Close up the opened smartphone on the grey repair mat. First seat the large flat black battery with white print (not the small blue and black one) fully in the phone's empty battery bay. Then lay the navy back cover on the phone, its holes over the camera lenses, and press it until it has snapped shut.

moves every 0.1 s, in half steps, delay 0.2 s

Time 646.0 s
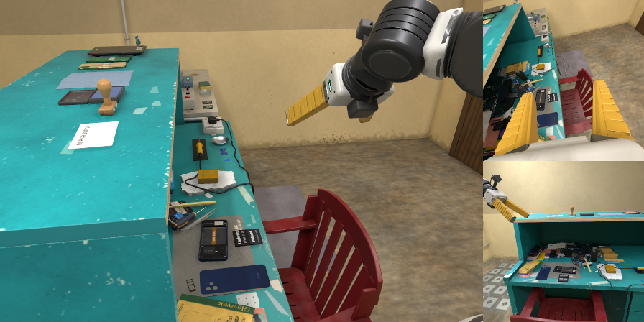C527 R543559406490564576599500513111e631480294

hold
R500504500
R500516500e500516500
R500532500e502534498
R500544500e500544500
R500552500e496540504
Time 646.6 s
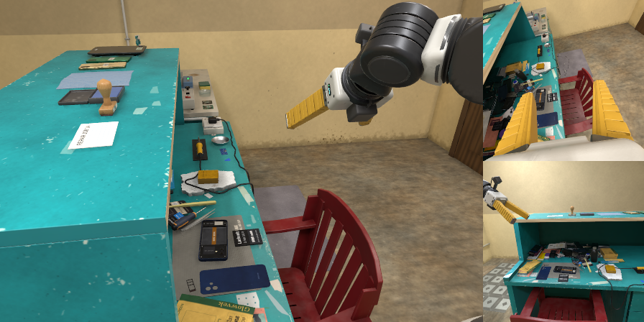C527 R543562406490564576599500513111e631481294

R500548500e496540502
R500544500e500542500
R500540500e500542498
R500542500e500542500
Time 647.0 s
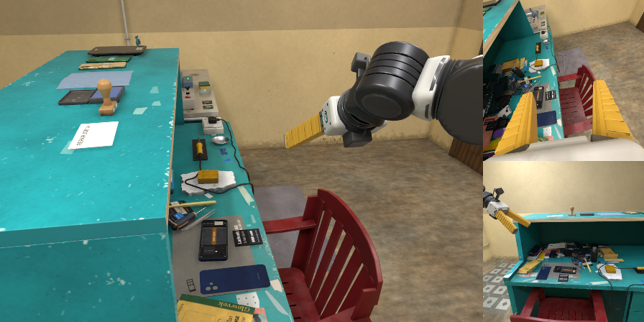C527 R543572407490564576599500513111e630490295

R500540500e500542500
R500542500e500542500
R500538500e502544498
R500526500e507544495
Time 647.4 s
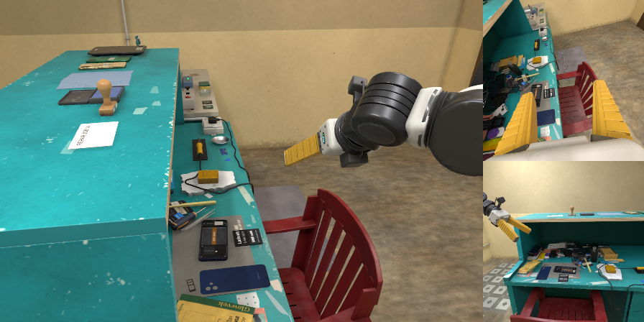C527 R543581406490564576599500513111e630499295

hold
R500502500
hold
hold
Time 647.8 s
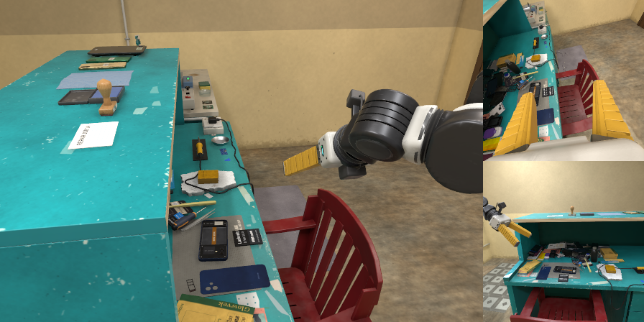C527 R543586406490564576599500513111e631507294

hold
R491502493500498500467
R477506486498496502500
R454512475495492506500
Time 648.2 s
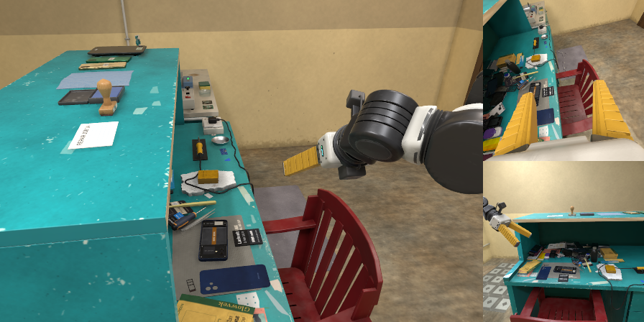C527 R543586406490564576599500513111e631507294

R436520474491492511500
R432544495480508524500
R437566526470528537500
R456578562464544541500
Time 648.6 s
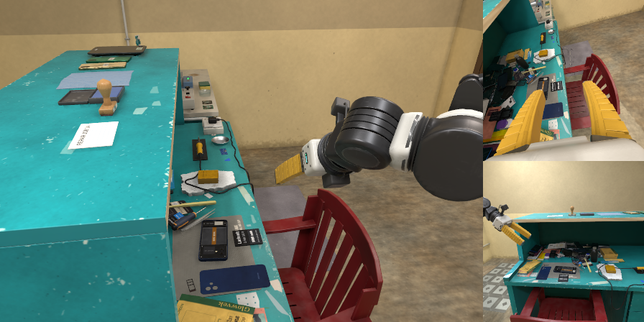C527 R532589402483566573598507517078e629505299

R484578585464552539500
R494580596464558539500
R490582598464560539500
R485582591462562536500
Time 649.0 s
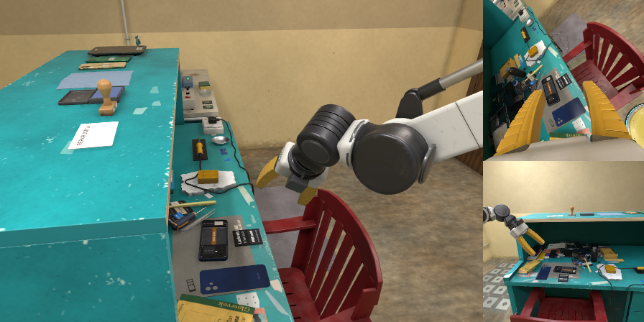C527 R525606416484578561591536478078e606501313

R480582584462562534500
R475580570467558531500
R474574558469552527500
R478564544472544523500
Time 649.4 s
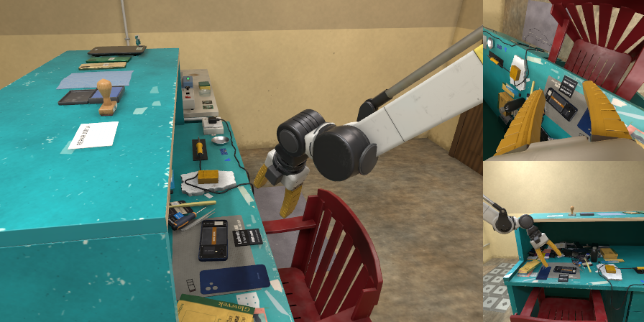C527 R521624436485588545557545431078e587505336

R480556536474540520500
R483544524479532514500
R486536517483524510500
R493524511489516507500
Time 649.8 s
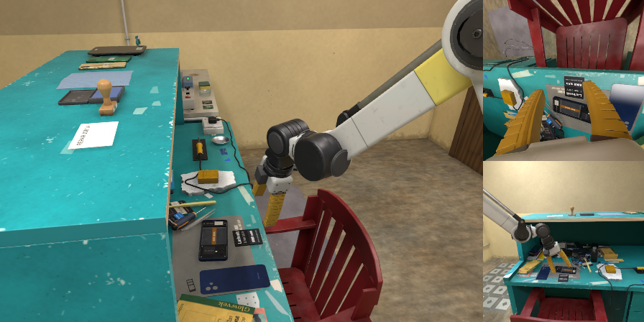C527 R517638445483593532523535409078e577514354

R497514506494512503500
R498506502
hold
hold
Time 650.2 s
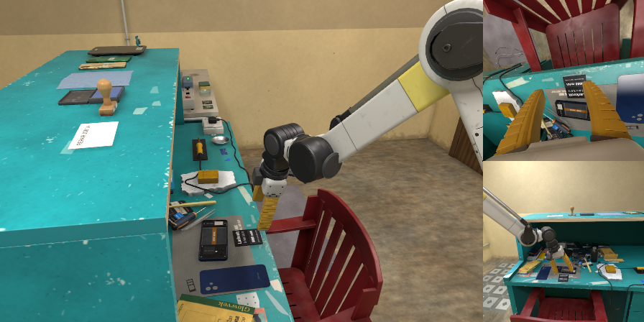C527 R515643447482595527511529405078e574519360

hold
R496508498494498503497
R490518495487496507500
R483536492477494510500
R475548487467492513497
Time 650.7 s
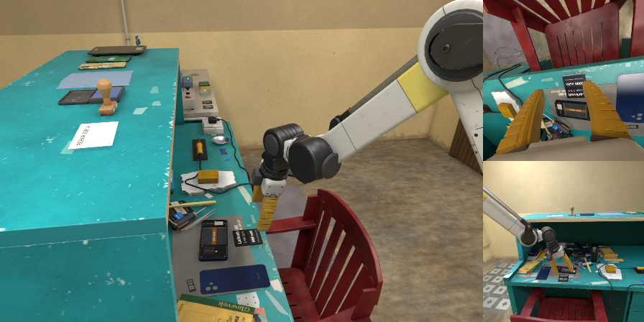C527 R515644447481595526511528405078e574519361

R475554487464492515500
R479548488471492513500
R487540491479494508500
R492534497490498503500
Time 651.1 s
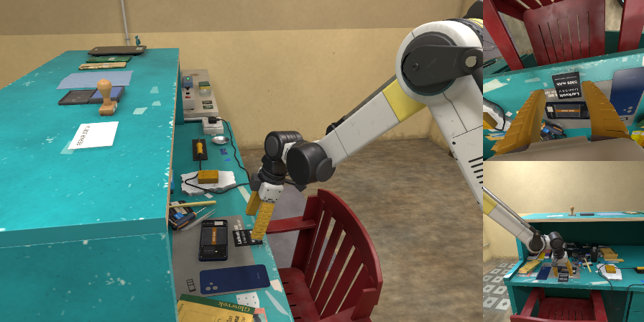C527 R510653445472596505514509401076e571527370

R498526500496500502500
R500516500
R500512500
hold
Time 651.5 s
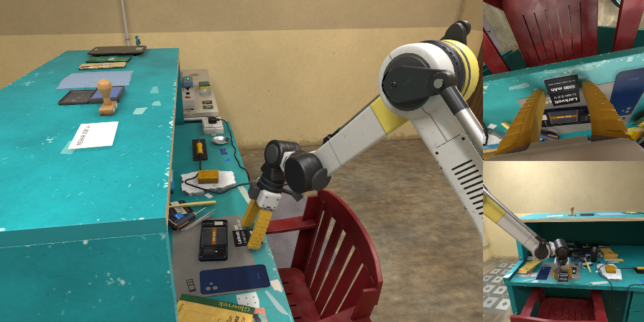C527 R508660444468595495516500401076e570534376

hold
R500500500
R500488500
R500480500
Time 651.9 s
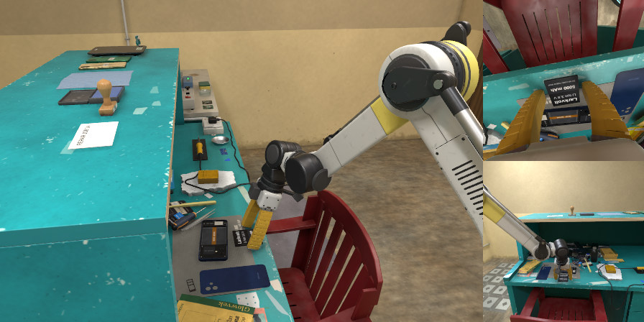C527 R508660444467594495516500401076e570534376

R502480500
R500488500
R500496500
hold
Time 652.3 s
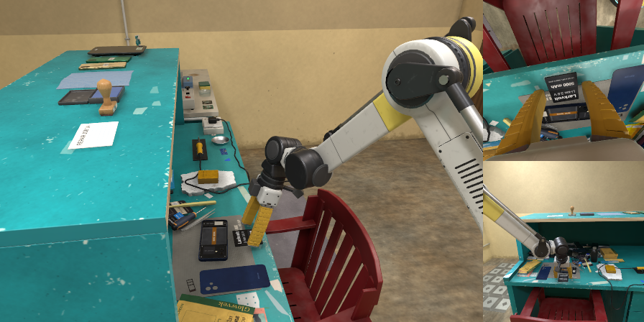C527 R508658444468595495516500401076e570532375

hold
R500508500
R500514500
R500518500
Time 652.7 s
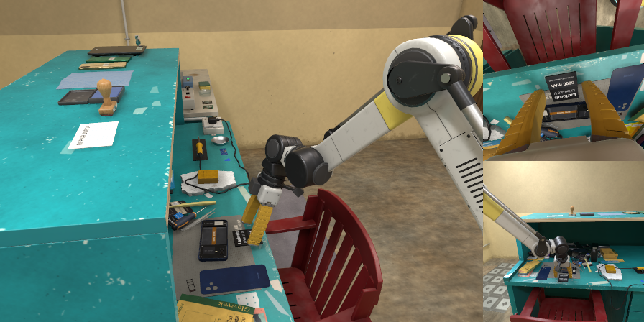C527 R508657444468595495516500401076e571532375

R500518500
R500516500
R500512500
hold
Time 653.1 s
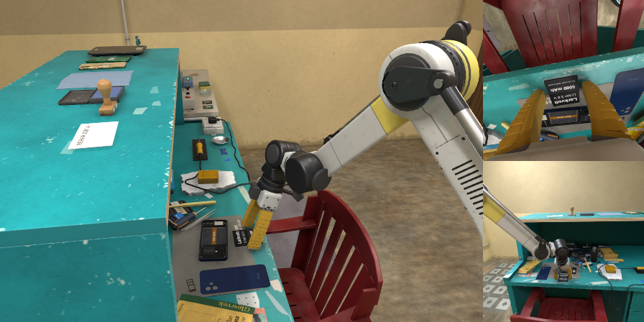C527 R508660444468594495516500401076e570534376

hold
R500508500500500500490
R500506500500500500490
R500506500500500500490
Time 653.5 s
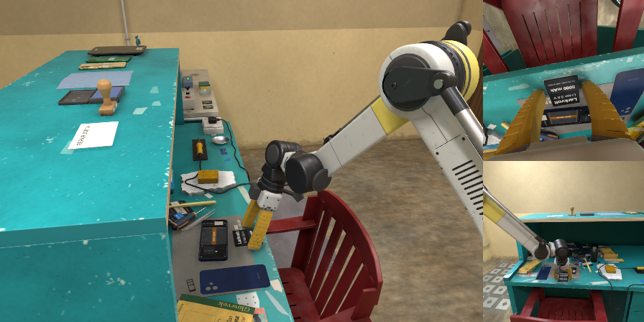C527 R508660444468594495516500401076e570534376

hold
R500506500500500500490
R500506502500500500490
hold
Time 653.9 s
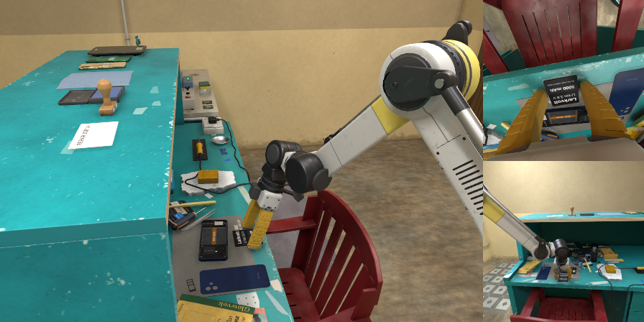C527 R508660443468594495516500401067e570534376

hold
hold
hold
R498500500
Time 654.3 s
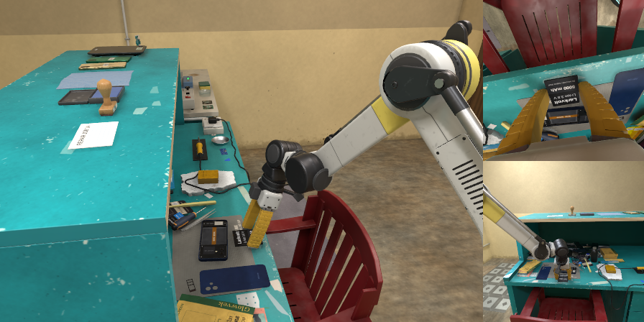C527 R508660444467594495516500401062e570534376

R498490500
R500478500
R500472500
R500476500
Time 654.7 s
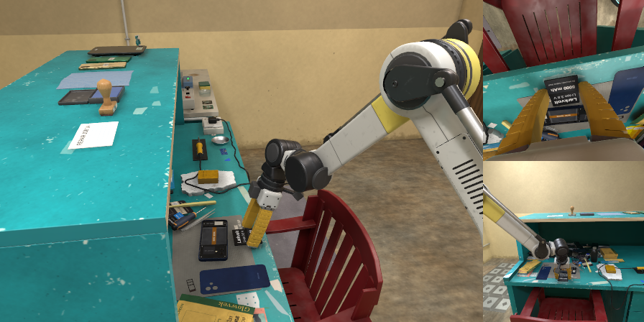C527 R508659444468594495516500401062e570533376

R500486500
hold
R500498500
hold
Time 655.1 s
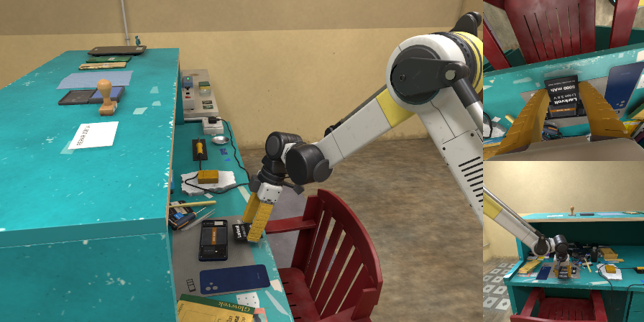C527 R508654444468594495516500401062e571530374

hold
R494500501502490498500
R488498501504478496500
R478498502507464493500
R470498501509450491500
R464498502511440491500
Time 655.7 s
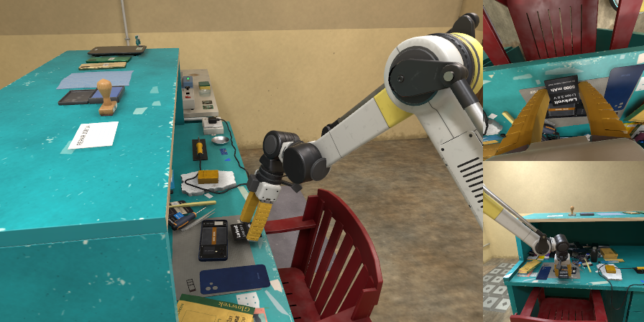C527 R507654444469595494524501403062e570531374

R462498502509436493500
R462500502507436493500
R462502502507436493500
R464502502505438494500
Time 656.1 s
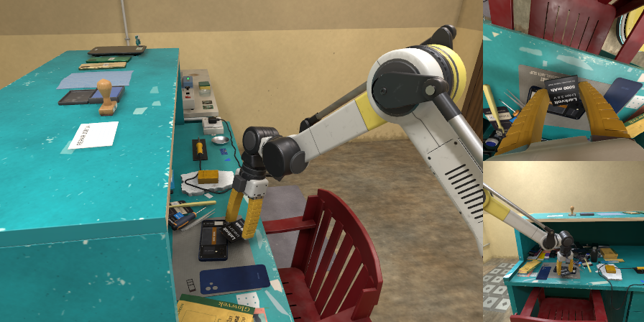C527 R500654444479597489562504421062e564536375

R464502502502438496500
R462504502500436496500
R464504500498440496500
R470502501496448498500
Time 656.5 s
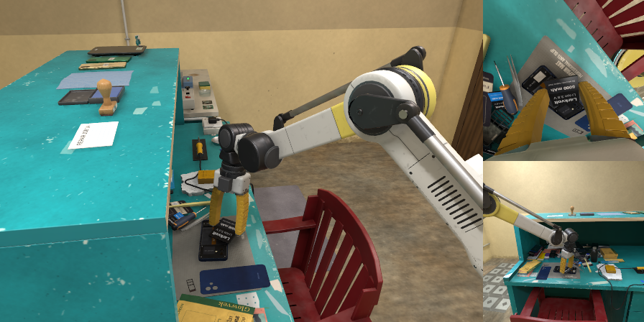C527 R491654445490598485591503459062e557544377

R476504502496458500500
R482502500498470500500
R490502501500482500500
R496500502500492500500
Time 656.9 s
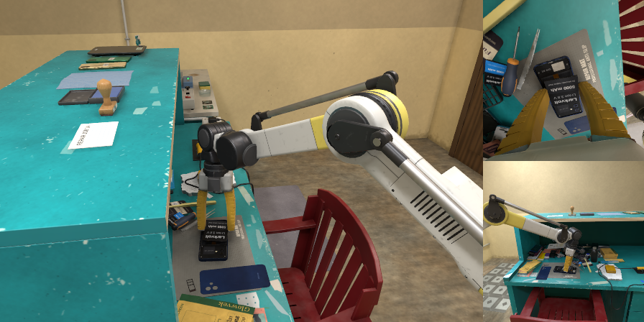C527 R485655445500598480600500498062e551554379

hold
hold
hold
R502508500
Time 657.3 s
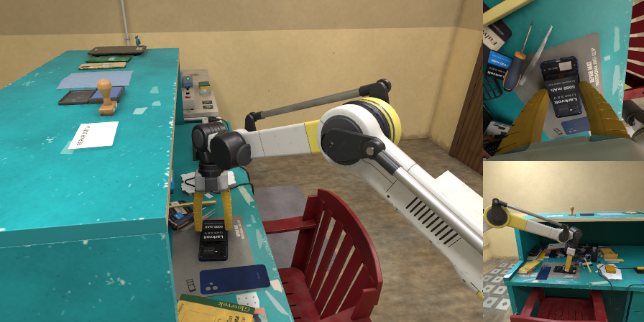C527 R483655446502598480600499506062e550556379

R502514500498500500500
R500514498
R500510498
hold
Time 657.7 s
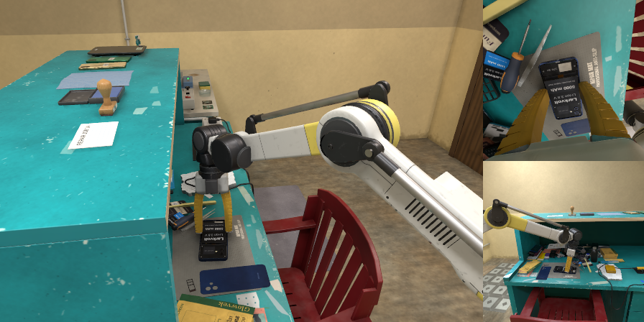C527 R483657445502598479600499506062e549557380

hold
R500502500500500500512
hold
hold
hold
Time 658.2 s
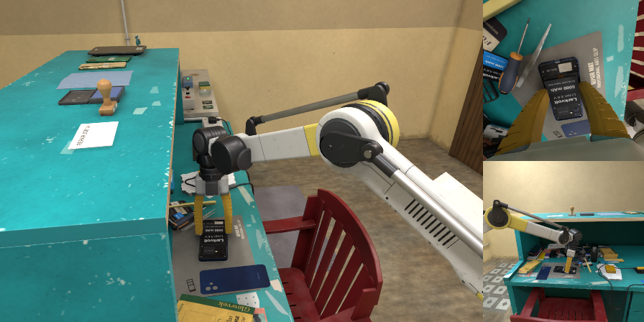C527 R483658445502598479600500506062e549558380

hold
hold
R500496500
R500488500
R500484500
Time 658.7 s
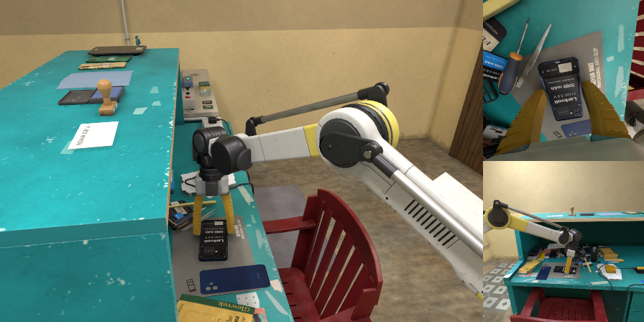C527 R483658445502598479600500506073e549558380

R500484500
R500488500
hold
hold
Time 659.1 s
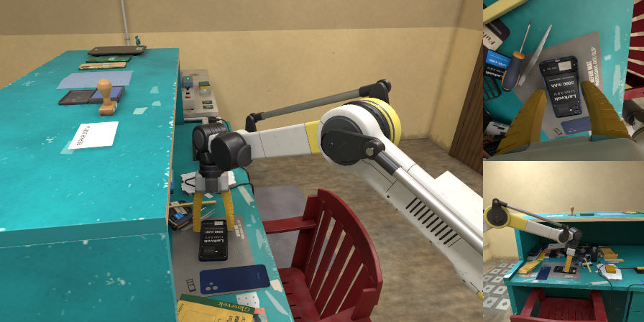C527 R483655445502598479600500506073e550556379

hold
R497500488502500502460
R495500471503498506460
R489500445505496513460
